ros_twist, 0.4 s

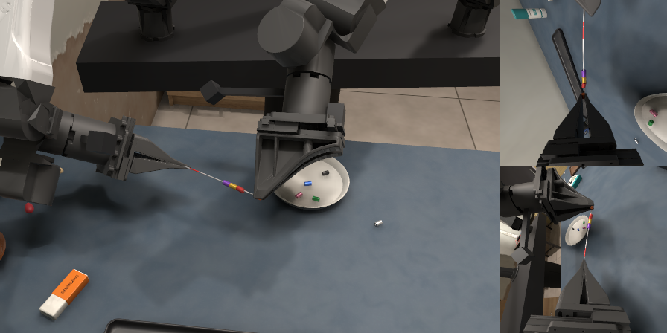R 443 -228 71, -15 86 -49, 64 -29 -71, 0. L 503 -125 85, 79 -16 -59, -54 28 -79, 5. Camera 913 -154 525, -72 3 -70, 3 100 1

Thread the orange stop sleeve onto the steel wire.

right_twist: {linear: {x: -0.001, y: 0.000, z: 0.001}, angular: {x: 0.00, y: 0.00, z: 0.00}}
right_gripper: {position: 0.000}
left_twist: {linear: {x: -0.004, y: -0.005, z: -0.001}, angular: {x: -0.02, y: 0.02, z: -0.03}}
left_gripper: {position: 0.000}
